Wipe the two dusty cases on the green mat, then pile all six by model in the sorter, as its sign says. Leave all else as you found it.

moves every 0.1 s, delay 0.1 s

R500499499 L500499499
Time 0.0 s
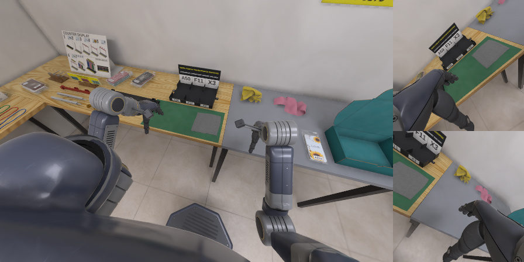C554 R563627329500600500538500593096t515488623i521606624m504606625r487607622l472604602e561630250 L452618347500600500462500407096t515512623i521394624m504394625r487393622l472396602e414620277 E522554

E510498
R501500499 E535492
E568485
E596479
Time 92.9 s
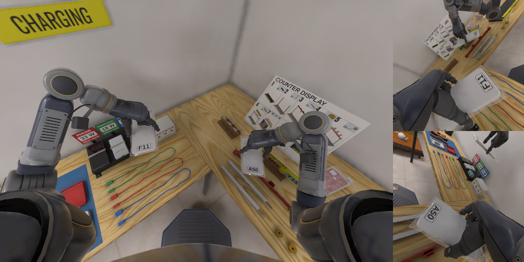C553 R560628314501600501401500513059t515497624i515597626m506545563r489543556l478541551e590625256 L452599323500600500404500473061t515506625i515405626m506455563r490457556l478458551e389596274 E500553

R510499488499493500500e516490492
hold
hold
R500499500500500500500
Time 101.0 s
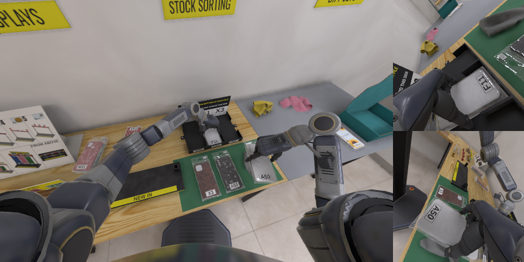C553 R565628308500600500400500499059t515497624i515597626m506545563r489543556l478541551e597620251 L522661369500600500404500473063t514508624i516404627m506455563r490457555l478458551e445602306 E500553

hold
hold
L499495499
L499488499t501501500i500494498
L498477499t501504499i500489496m500501505r500502504l501502504
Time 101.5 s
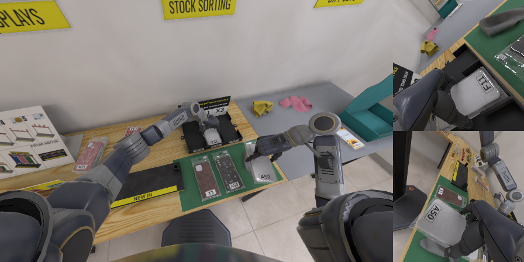C553 R565628308500600500400500499059t515497624i515597626m506545563r489543556l478541551e597620251 L522661369500600500404500473062t514507624i516405627m506455563r490457555l478458551e445602306 E500553

L494468498500498500500i500490497m500500506r500501503l500501503e487490506
L481463496500490500500t500504500m500500506r500502506l501502505e470493501
R498499500 L465464494500480500500t500502500m500500505r500501504l500501503
R491500504e505495504 L453476493500471500500m500501505l500500503
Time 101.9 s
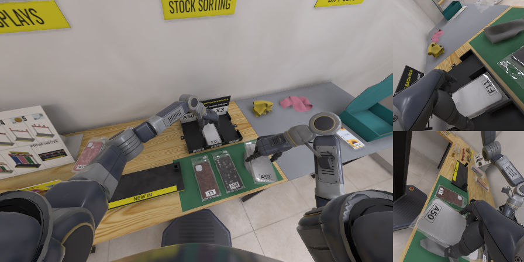C553 R565628308500600500400500500059t515497624i515597626m506545563r489543556l478541551e597620251 L518648368500600501406500467069t515511623i516398625m506455569r490459560l478460554e437599307 E500553

R483502510500499500500e511490508 L448489492499467500500r500500502l500500503
R472505518500497500500e517483517 L449497492499465499500r500500502l501500502
R462507525500496500500e518478528 L452499493500464499500m500500501r500500502
R456509530500496500500e507481538 L455501493500465500500r500500502l501500501
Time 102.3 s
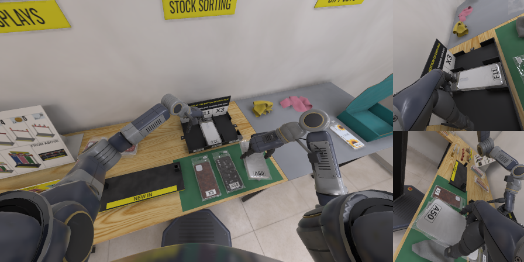C553 R558629313500600500400500497059t515497624i515597626m506545563r489543556l478541551e602616255 L497642366500600500431500427070t515512623i516398625m506456574r490460564l478460558e419604298 E500553

R453509532501495500500e494488545 L457501493499465500500r500500502
R452509533501494500500e485491548 L458501493499464500500
R451509533501494501500e479490548 L459501494499464501500
R451509533501493501500e472491546 L460501494499465501500
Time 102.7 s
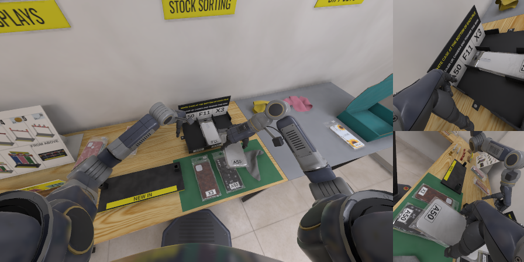C553 R539633327501600499401501490059t515497624i515597626m506545563r489543556l478541551e601609274 L478642363501600501478501402070t515512623i516397625m506456574r490460566l479461559e413611287 E500553

R452509533501493500500e467492544 L460501494500465501500
R451509533501494500500t499508501e464489542 L460502493500464501500
R451509533501494501500e462485540 L459502493499464500500
R452510534501495501500 L459501493499464500500
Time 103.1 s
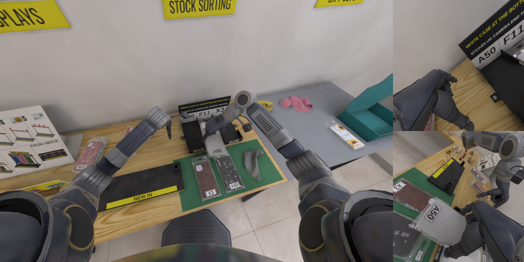C553 R518638342501600499402501480059t515497624i515597626m506545563r489543556l478541551e588605293 L460642360500600501531501405070t515512623i516397625m506456574r490460566l479461559e414616282 E500553

R455513533501496500500 L459502493499464501500
R465518529501497500500 L457501493499465501500
R477523525501498501500 L455501493499465500500
R489526516 L453501492499465500500
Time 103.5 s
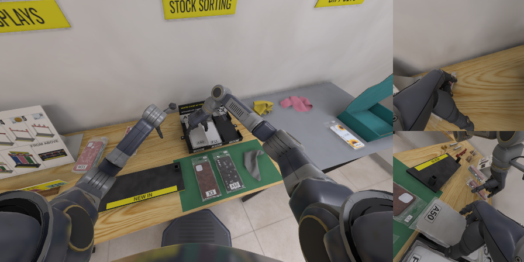C553 R499644356501600499404501473059t514497624i515597626m506545563r489543556l478541551e570598306 L442643358500600501575500434070t515512623i516397625m506456574r490460566l479461559e416617281 E500553

R497525507 L451501492499465501500e497495505
R500525502 L450500492500468501500e494493504
R501523500 L452500493500473500500e493494502
R500519499 L462501494500481500500
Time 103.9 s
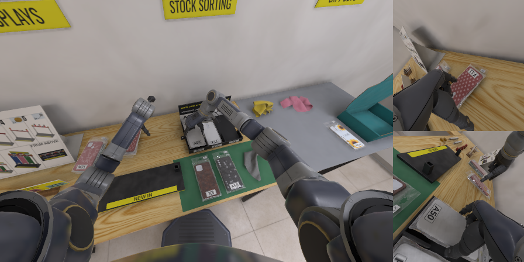C553 R496655361500600500404500473059t514497624i515597626m506545563r489543556l478541551e561598308 L420643355500600501598500480070t515512623i516397625m506456574r490460566l479461559e415616281 E500553

R500513498t500506501i500494502 L475500495500489501500
R501506499t500502500i500498500 L488499497500495501500
Rt500499500i500501500
Rt500498500i500502500
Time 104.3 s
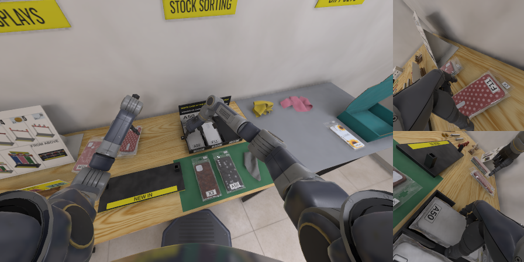C553 R496662361500600500404500473060t514496624i515597626m506545563r489543556l478541551e560600307 L408644353500600501600500500070t515512623i516397625m506456574r490460566l479461559e414616281 E500553

Rt500497500i500502499
Rt500497500i500502499
hold
Ri500504499
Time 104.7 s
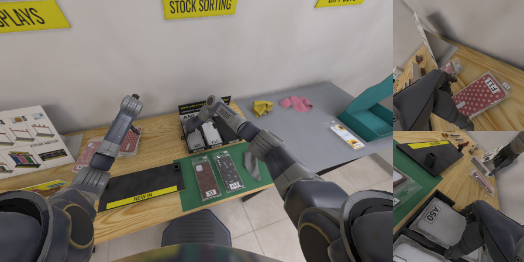C553 R496662361500600500404500473063t514493624i515598626m506545563r489543556l478541551e559600307 L408644353500600500600500500070t515512623i516397625m506456574r490460566l479461559e413616281 E500553

Ri500505499
Ri500505498
Ri500502499
Ri500501500
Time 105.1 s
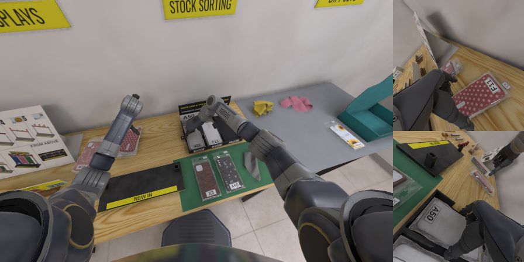C553 R496662361500600500404500473065t514492624i515600625m506545563r489543556l478541551e559600307 L408644353500600500600500500070t515512623i516397625m506456574r490460566l479460559e413616281 E500553

hold
hold
R501494498
R501486498t500496499i500502499m500499503r500499502l500500502
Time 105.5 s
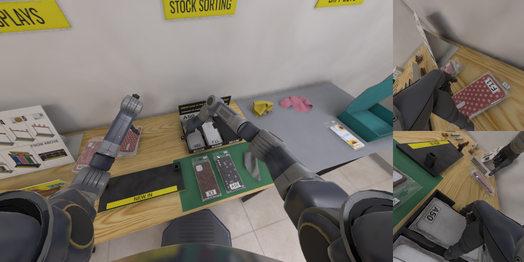C553 R496662361500600500404500473066t514492624i515601625m506545563r489543556l478541551e559600307 L408644353500600500600500500070t515512623i516397625m506456574r490460566l479460559e413616281 E500553

R502475498i500503499m500499506r500498506l501497503
R505466496t501497499i500504499m500500506r500499505l501498505e515491503
R515460488500502500500m500500506l500499502
R527459479500505500500m500500505r500500502l500500502
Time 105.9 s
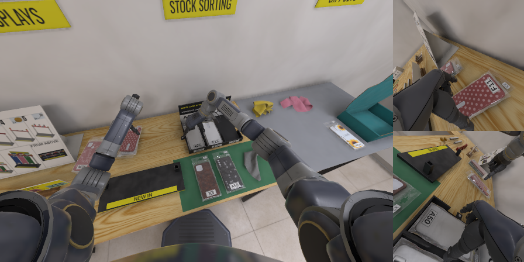C553 R497652361500600500404500473070t514489623i515605624m506544568r490541561l478539555e564598308 L408644353500600500600500500070t515512623i516397625m506456574r490460566l479460559e413616281 E500553

R539467472500506500500t500499500m500500504r500500502l501500502
R545477467499507500500 L501500499
R547484464499508500500r500500502l501500502e542515465 L498505501
R548487464499508500500m500500501r500500502e539514461 L496512503
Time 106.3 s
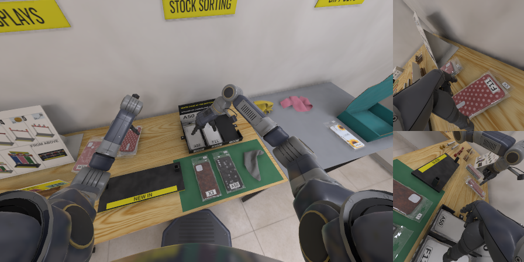C553 R512637350500600501402500481072t515488623i515604624m506544573r490541563l479539557e582602299 L408644353500600500600500500070t515512623i516397625m506456574r490460566l479460559e413616281 E500553

R548487464499508500500r500500502l500500502e533514459 L494522504
R547487464499508500500e527513457 L493529505500500500500
R545488465499507500500r500499501e522511459 L495527503
R541490468499505500500e517508463 L498521501
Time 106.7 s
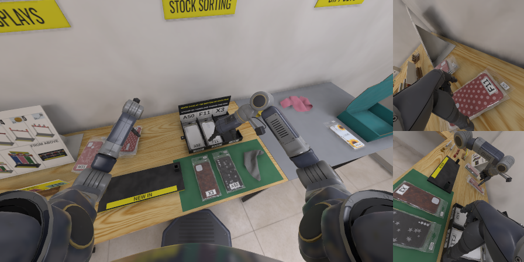C553 R533632335500600501400500494072t515488623i515604624m506544574r490541565l478539559e597608280 L406653355500600500600500500070t515512623i516397625m506456574r490460566l479460559e414617280 E500553

R532492476499503500500 L500515499
R521494484 L500510499t500497501i499504501
R510497492 Lt500496501i499505500
R503499497500500499500 Li500504500
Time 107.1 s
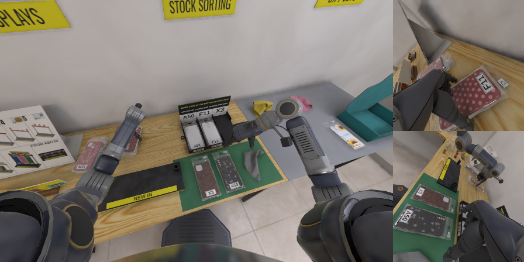C553 R546628325500600501400500500072t515488623i515604624m506544574r490540566l478539559e603611267 L405660356500600500600500500068t515511623i515399625m506456574r490460566l479461559e415618279 E500553

R500500499 L500500499t500494500i500500499
L500500499t500497501i500495499
Lt500493502i500499500m500500499r500500499l500500499
Lt500491502i500504501m500500497r500500497l500500497
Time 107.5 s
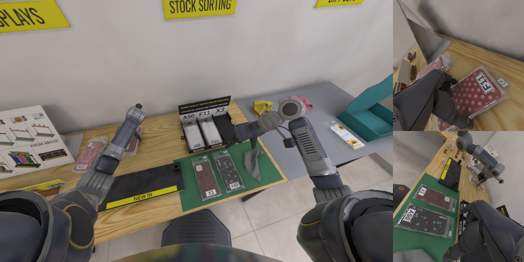C553 R547628324500600501400500500072t515488623i515604624m506544574r490540566l478539559e603611266 L405661356500600500600500500062t515508624i515405627m506456574r490460566l479460559e416618279 E500553

Lt500491502
L499499499t500493501m500500497r500500497l501500497
L499495499m500500497r500500497
L500490499m500500497l500500498
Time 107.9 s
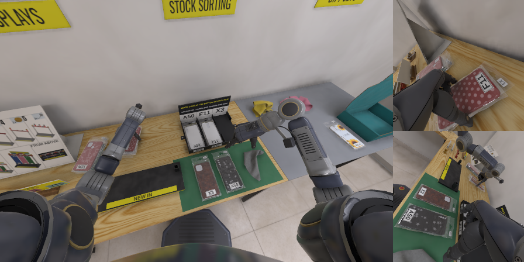C553 R547628324500600500400500500072t515488623i515604624m506544574r490540566l478539559e603611267 L405660356500600500600500500060t515505625i515403626m506456571r490460563l479460556e415618279 E500553

L500482499i500506501m500500497r500500497l500500498
L500475499m500500497l500500498
L500475499m500500497r500499497l500499498
L500479499
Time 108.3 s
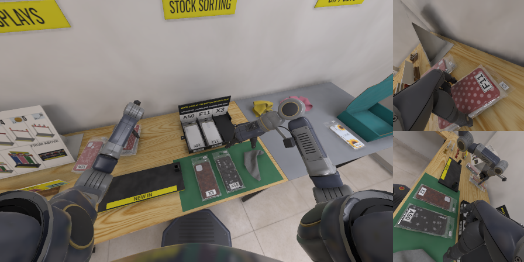C553 R547628324500600500400500500072t515488623i515604624m506544574r490540566l478539559e603611267 L405653356500600500600500500060t515504625i515403626m506456567r491460559l479460554e414617280 E500553

L500488499t500492501i500507501m500500497l500499498
Lm500499498r499499499
hold
hold
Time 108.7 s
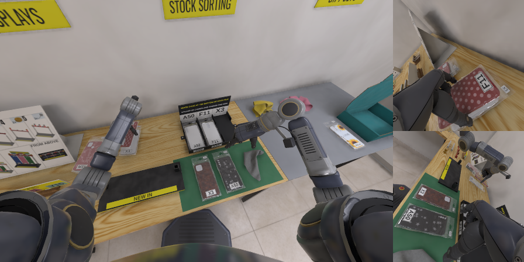C553 R547628324500600500400500500072t515488623i515604624m506544574r490540566l478539559e603611267 L405648356500600500600500500059t515504625i515403626m506455563r490458557l478459551e414616281 E500553

Lt500493501m500500499r500499499l500499500
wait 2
R499499499
L499499499
hold
R500500499
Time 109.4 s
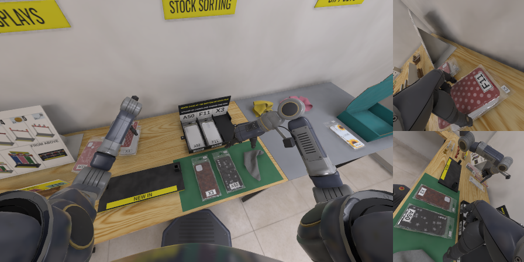C553 R547628324500600500400500500072t515488623i515604624m506544574r490540566l478539559e603611267 L405648356500600500600500500059t515504625i515403626m506455562r490458556l478458551e414616281 E500553

hold
R499503497500499500500 L502495499
R498507494500497500500 L504488498500501500500e496495504
R495515489500494500500 L516484497500507500500e497497502
R492523484500490500500 L533485494500515500500e502502498
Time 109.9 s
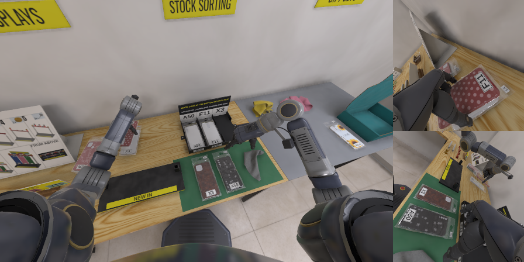C553 R547629323500600500400500498072t515488623i515604624m506544574r490540566l478539559e602612266 L406646356500600500600500499060t515504625i515403626m506455562r490458556l478458551e413615282 E500553

R491528481500488500500 L547490492500524500500e505507494
R491530481500487500500 L553495492500530500500e505509490
R492526483500489500500 L553498492500533500500e503508489
R494518488500492500500 L550500493500535500500e501507489
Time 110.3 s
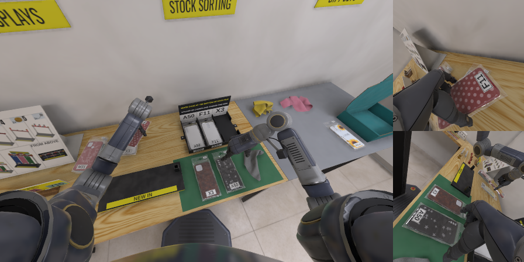C553 R543641316500600500402500481072t515488623i515604624m506544574r490540566l478539559e599617261 L424642353500600500594500467059t515504625i515403626m506455562r490458556l478458551e414617279 E500553

R496510493500495500500 L547500493500535499500e499506490
R498504496 L544500493500535499500e498504491
L542500493500535500500e497502493
R500499499 L541499495500535500500e496500495
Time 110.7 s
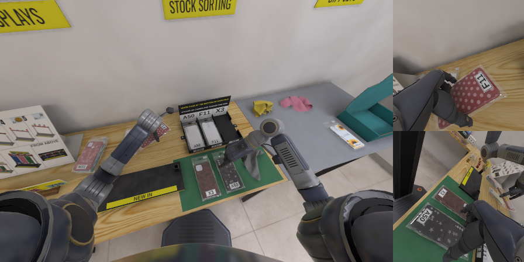C553 R541647313500600500404500473072t515488623i515604624m506544574r490540566l478539559e597619259 L442641351500600500570500428059t515504625i515403626m506455562r490458556l478458551e414620275 E500553

L540499496500535499500e496498499
L540499498500534499500e495495503
L539499501500534499500e495492508
L540499503500535500500e495490513
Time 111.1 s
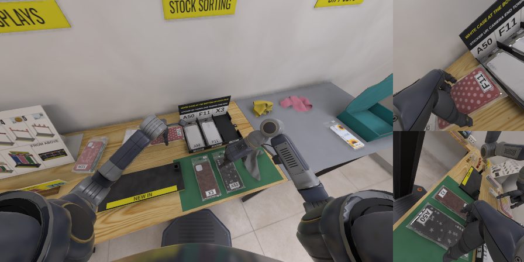C553 R541647313500600500404500473072t515488623i515604624m506544574r490540566l478539559e597619259 L463642349500600500517500402059t515504625i515403626m506455562r490458556l478458551e412619274 E500553

L540500505500535500500e496487518
L540500507500535499500e499484522
L541499509500535499500e502482526
L542499511500535499500e507480531
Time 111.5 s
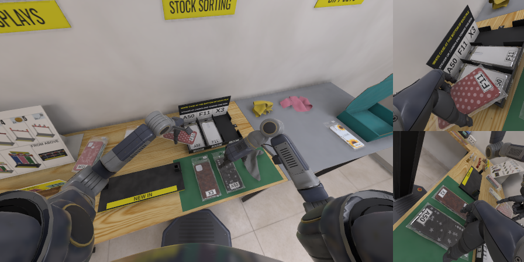C553 R541647313500600500404500473072t515488623i515604624m506544574r490540566l478539559e597619259 L481642351499600500465500406059t515504625i515403626m506455562r490458556l478458551e411614282 E500553

L544499513500535499500e514478534
L547499514500534499500e523477536
L551499515500533499500
L553500517501532499500
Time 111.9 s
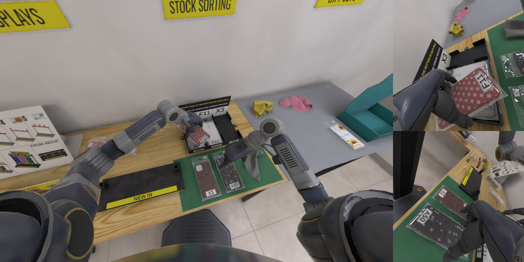C553 R541647312500600500404500473072t515488623i515604624m506544574r490540566l478539559e597619259 L500642356499600500422499437059t515504625i515403626m506455562r490458556l478458551e417604296 E500553

L548504518501526499500
L535511519500516499500
L519517517500508499500
L506522512
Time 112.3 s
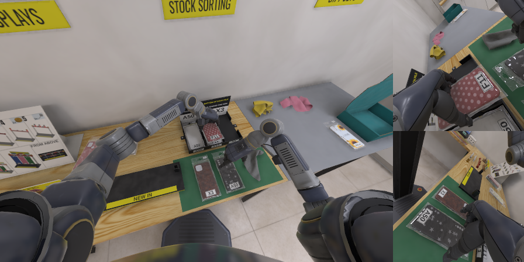C553 R541647312500600500404500473072t515488623i515604624m506544574r490540566l478539559e597619258 L519645364500600500404500470059t515504625i515403626m506455562r490458556l478458551e436597308 E500553

L499524506
L498524502
L498520500
L499515499
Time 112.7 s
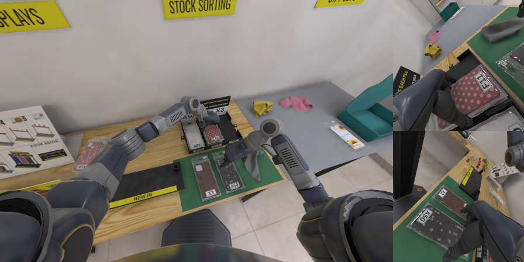C553 R541647312500600500404500473072t515488623i515604624m506544574r490540566l478539559e597619258 L521655368500600500404500473059t515504625i515403626m506455562r490458556l478458551e442599308 E500553

L499509499t500497501i501504501
L499504499t499500500i500501500
Lt500501500i500498500
Lt500502500i499497500
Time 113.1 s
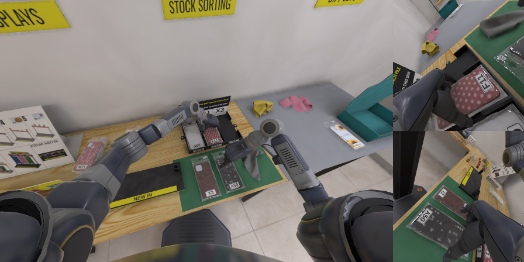C553 R541647312500600500404500473072t515488623i515604624m506544574r490540566l478539559e597619258 L521660368500600500404500473061t515505625i515403626m506455562r490458556l478458551e443601307 E500553

hold
Li500499500
hold
hold
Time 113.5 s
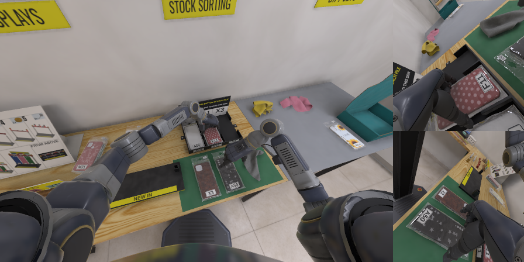C553 R541647312500600500404500473072t515488623i515604624m506544574r490540566l478539559e597619258 L521660368500600500404500473064t515507624i515401626m506455562r490458556l478458551e443601307 E500553

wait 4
L499498499t500501500i500499500m500501504r500501502l501502502
Lm500501506r500502506l500501503
Lt500501500i500499500m500500506l500502506
Lt500501500m500500506
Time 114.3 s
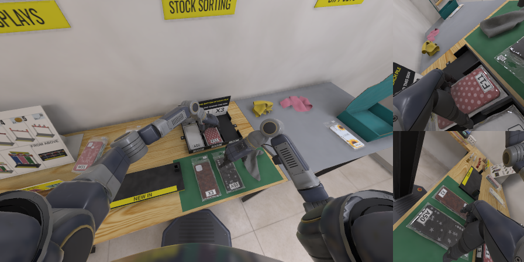C553 R541647312500600500404500473072t515488623i515604624m506544574r490540566l478539559e597619258 L521659368500600500404500473065t515508624i515399625m506456566r490459559l478460553e443601307 E500553

Li500498500m500500506r500500502l500500503
L499498499r500500502l501500502
L499494499r500500502e498495503
L499488499t500503499i500496499r500500502
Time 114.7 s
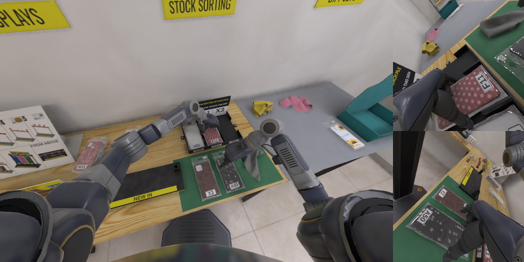C553 R541647312500600500404500473072t515488623i515604624m506544574r490540566l478539559e597619258 L521659368500600500404500473066t515509624i515398625m506456573r490460563l478460558e443601307 E500553

L497478499r500500502l500500501
L492469498t500503499
L476466496500501500500
L460470494500502500500
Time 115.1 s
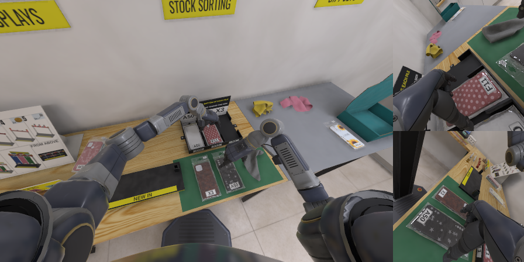C553 R541647312500600500404500473072t515488623i515604624m506544574r490540566l478539559e597619258 L519651368500600500404500473071t515512623i515395624m506456574r490460566l479461559e439598308 E500553

L447482494500502500500e461500490
L441494494500502500500e461503486
L439501493499503500500
L440502493499503500500
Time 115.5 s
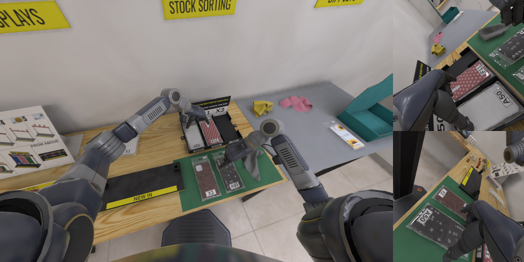C553 R541647312500600500404500473072t515488623i515604624m506544574r490540566l478539559e597619258 L499642366500600501403500475072t515512623i515395624m506456574r490460566l478461559e423598304 E500553

L440502494500503500500
L440502493500504501500e474502481
L440502493499504501500e476498483
L440502493499503500500e478498484
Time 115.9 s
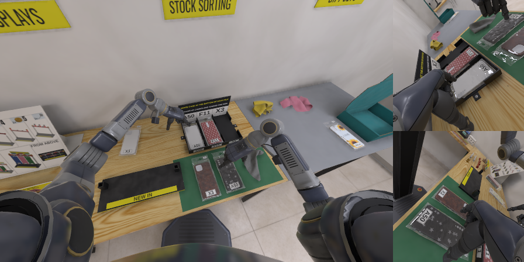C553 R541647312500600500404500473072t515488623i515604624m506544574r490540566l478539559e597619258 L473644364500600501402500480072t515512623i515395624m506456574r490460566l478461559e410601294 E500553

L440502494500503500500e481498485
R500501499 L440502494500504500500e483496487
R499506497 L441502493e484493490
R497513494 L441502493499503501500
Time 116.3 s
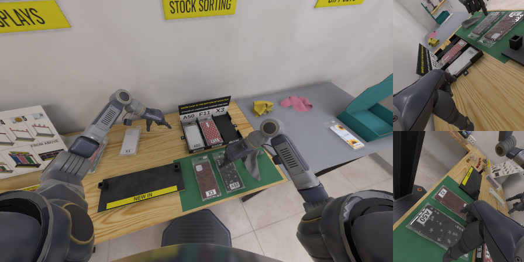C553 R541647312500600500404500473072t515488623i515604624m506544574r490540566l478539559e597619258 L446645361501600501401501485072t515512623i515395624m506456574r490460566l478461559e401600287 E500553

R496522492 L441502493500503501500
R495528492 L441502494500503500500
R497527494 L444502494
R499521497 L449501494500502501500
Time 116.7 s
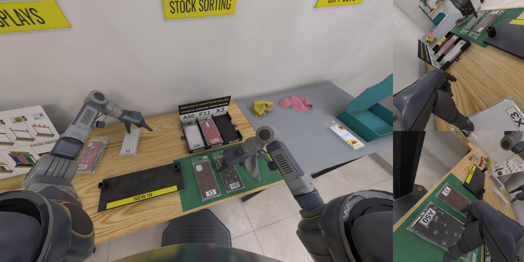C553 R539656310500600500404500473072t515488623i515604624m506544574r490540566l478539559e594623253 L420646359501600500401501489072t515512623i515395624m506456574r490460566l478461559e396597283 E500553

R500515499 L462501495
R501511499t500504501i500496501 L475500497e497488506
Rt500505501i500495501 L488500498
R501501499t500505501i500495501
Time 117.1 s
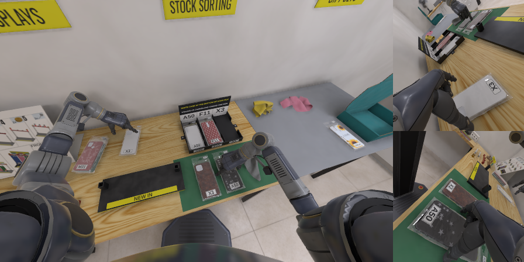C553 R539663309500600500404500473070t515489623i515603625m506544574r490540566l478539559e592624251 L403647357501600500400501491072t515512623i515395624m506456574r490460566l478461559e394592285 E500553

Rt500508501i500496500
Rt500508501i500498500
hold
Rt500504500i500502499
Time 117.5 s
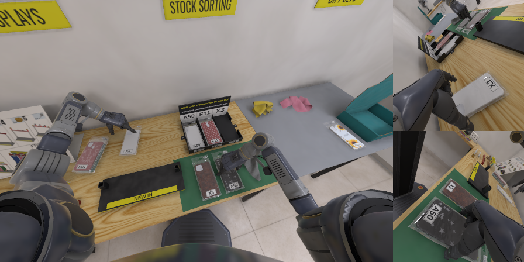C553 R539663309500600500404500473062t515494624i515598626m506544574r490540566l478539559e592624251 L402647357500600500400500491072t515512623i515395624m506456574r490460566l478461559e394592285 E500553

Rt500506501i501500500m500500499
Rt500510502i500495501m500500497r500500497l501500498
Rt500511502
Ri500494501m500500497r500500497l501501497
Rm500500497r500500497
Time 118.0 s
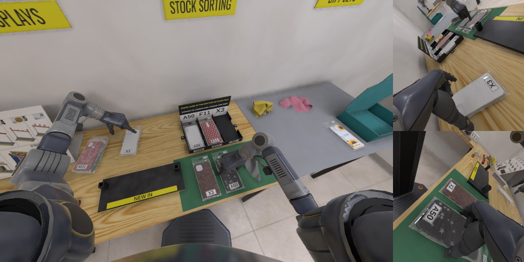C553 R539663309500600500404500473060t515496624i515597626m506544572r490540564l479539558e592624251 L402647357500600500400500491072t515512623i515395624m506456574r490460566l478461559e394592285 E500553

Rm500500497l501500498
R501499499m500500497r500500497l500500498
R501495499
R501489500t501510501m500500497r500501497l500500498
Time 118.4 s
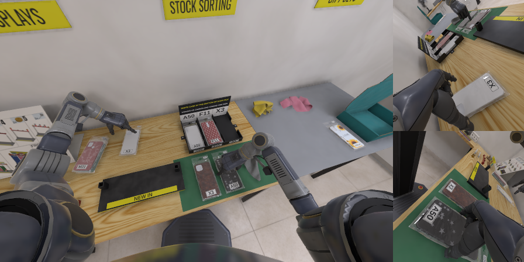C553 R539663309500600500404500473059t515496624i515596626m506544568r490540561l479540555e592624251 L402647357500600500400500491072t515512623i515395624m506456574r490460566l478461559e394592285 E500553

R501483499
R501476498i500496501m500500497r500501498l500501498
R500472499e510492511
R500476499
